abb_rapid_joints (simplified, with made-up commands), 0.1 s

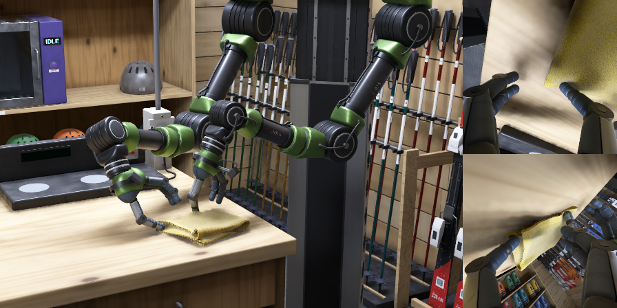R joints 20 36 70 32 -97 -162, 622 -279 938, -32 68 -65, -84 12 54, 65, tips 0 -42 145, 12 41 146, -12 41 146. L joints -45 31 84 -6 -81 -151, 498 -219 926, -18 -12 -98, 93 -33 -13, 65, tips 0 41 146, 12 -41 147, -12 -41 147. Torso joints 608. Camera 2268 363 1561, -93 -27 -26, -28 96 0
T_ROB_R: MoveAbsJ [20.0,35.5,70.2,31.6,-96.5,-162.0], v10, fine, tool0;
T_ROB_R: g_MoveTo 65.2;
T_ROB_R: Set_thumb [0.0,-41.6,145.3];
T_ROB_R: Set_index [11.5,40.7,146.2];
T_ROB_R: Set_middle [-11.5,40.8,146.4];
T_ROB_L: MoveAbsJ [-44.8,30.6,83.9,-6.3,-81.4,-151.4], v10, fine, tool0;
T_ROB_L: g_MoveTo 64.7;
T_ROB_L: Set_thumb [0.0,40.8,145.6];
T_ROB_L: Set_index [11.5,-41.2,146.6];
T_ROB_L: Set_middle [-11.5,-40.9,146.8];
Set_torso [608.1];

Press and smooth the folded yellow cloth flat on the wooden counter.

T_ROB_R: MoveAbsJ [20.4,35.1,70.8,31.5,-97.3,-162.2], v40, fine, tool0;
T_ROB_R: g_MoveTo 67.2;
T_ROB_R: Set_thumb [0.0,-42.7,145.8];
T_ROB_R: Set_index [11.5,41.0,146.2];
T_ROB_R: Set_middle [-11.5,41.3,146.3];
T_ROB_L: MoveAbsJ [-44.8,30.8,83.1,-6.0,-81.5,-151.4], v40, fine, tool0;
T_ROB_L: g_MoveTo 68.3;
T_ROB_L: Set_thumb [0.0,44.7,145.6];
T_ROB_L: Set_index [11.5,-40.6,146.6];
T_ROB_L: Set_middle [-11.5,-40.6,146.7];
